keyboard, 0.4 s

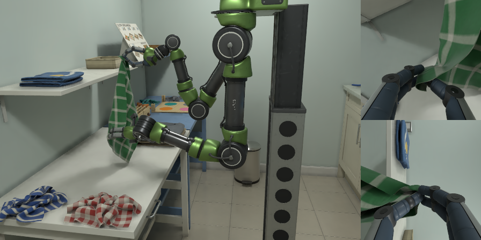R -263 115 1509, -99 -5 -14, 7 -99 -10, 0, tips 0 -4 142, 12 4 144, -12 6 145. L -307 433 1302, -87 19 45, 48 49 73, 0, tips 0 5 145, 12 -3 147, -12 -5 147. Base. Camera 1451, -1 28 96, 100 3 0

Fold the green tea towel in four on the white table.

R> d5 f32 w25 k1 q1 l4 L> a7 r26 s35 k12 e5 j6
